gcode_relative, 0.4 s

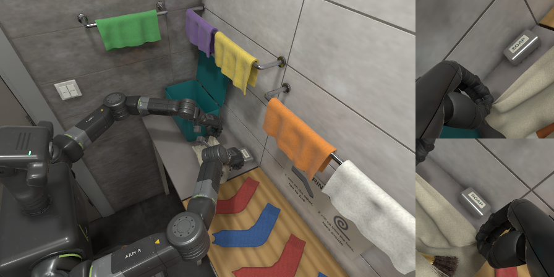R 672 44 925, 6 10 -99, 97 23 8, 0, tips 16 46 121, 21 57 125, 4 55 124, -13 51 121, -27 53 109. L 689 223 933, 10 4 -99, -98 20 -9, 0, tips 15 -49 120, 20 -56 125, 5 -53 123, -12 -51 122, -28 -53 109. Base. Camera 310 -476 1755, 30 61 -73, 90 -44 0

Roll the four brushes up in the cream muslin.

T1 G91 G1 X-30.7 Y-0.4 Z13.9 A0.5 B-1.7 C-0.1 S0.0
T2 G91 G1 X-35.0 Y-0.3 Z14.7 A-0.6 B-1.8 C-0.3 S0.0
